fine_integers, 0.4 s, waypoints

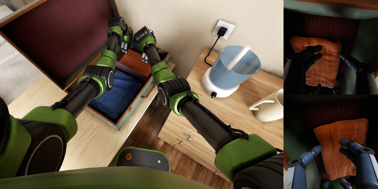R 736 56 72, 1 1 -100, -91 41 -1, 43, tips 0 -31 145, 12 29 147, -12 29 146. L 800 200 71, 0 -2 -100, 91 -41 1, 42, tips 0 30 145, 12 -29 146, -12 -29 147. Base. Head 8 62. Camera 100 10 761, 46 7 -89, 14 -99 0
73565,5587,7205,-16888,26259,57,4273,0,-3066,14541,1151,2943,14670,-1151,2890,14641,80011,20015,7083,26272,16959,-187,4199,0,3019,14542,1152,-2889,14650,-1151,-2891,14669,0,0,0,1413,10829

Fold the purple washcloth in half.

72871,5863,10858,-16889,26274,70,4314,0,-3091,14545,1152,2958,14612,-1152,2950,14630,79378,20343,10764,26241,16987,-102,4315,0,3066,14536,1151,-2994,14639,-1151,-2966,14664,-2,11,1,1411,10829
